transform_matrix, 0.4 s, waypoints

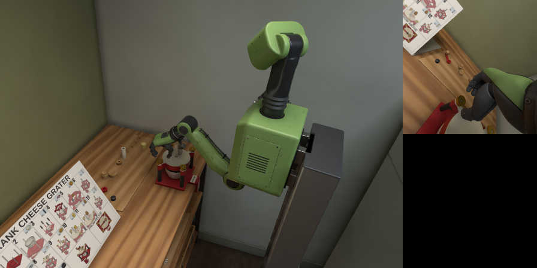R 489 -166 1038, 9 -19 -98, 97 26 3, 41, tips 15 19 124, 24 75 125, 6 75 126, -10 40 66. Base. Camera -26 720 1849, 30 -78 -56, -91 -41 9
matrix: -0.246 0.966 0.085 0.489 0.947 0.258 -0.193 -0.166 -0.208 0.034 -0.978 1.038; gripper: 0.041; thumb: 0.015 0.019 0.124; index: 0.024 0.075 0.125; middle: 0.006 0.075 0.126; ring: -0.010 0.040 0.066
base: 0.000 0.000 0.000

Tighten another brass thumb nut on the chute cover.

matrix: -0.311 0.944 0.110 0.500 0.916 0.329 -0.229 -0.164 -0.252 0.029 -0.967 1.019; index: 0.024 0.076 0.125
